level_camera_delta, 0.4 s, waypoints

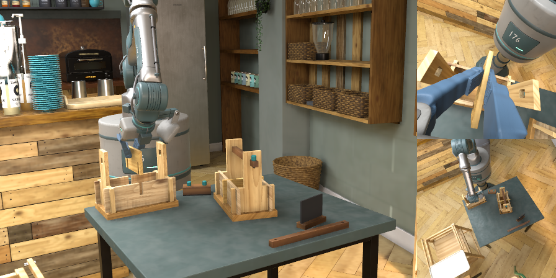R -235 315 1423, -33 73 60, 88 0 48, 8. Base. Camera 481, -1 19 98, 100 3 0

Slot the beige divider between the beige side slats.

R498518501501499501492
